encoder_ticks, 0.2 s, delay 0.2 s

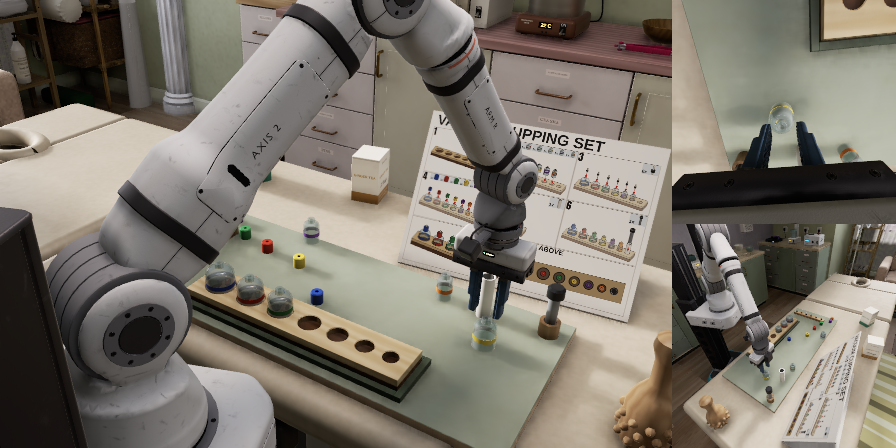R joints 42 43 101 0 36 -21, 470 -366 94, 0 0 -100, 36 93 0, 29. Torso joints 518. Base. Camera -394 -309 698, 86 18 -48, 21 -98 1
2524,2539,3195,2052,2459,1811,29,518,0,0,2048

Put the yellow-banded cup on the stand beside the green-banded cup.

2527,2545,3187,2049,2457,1811,29,518,0,0,2048
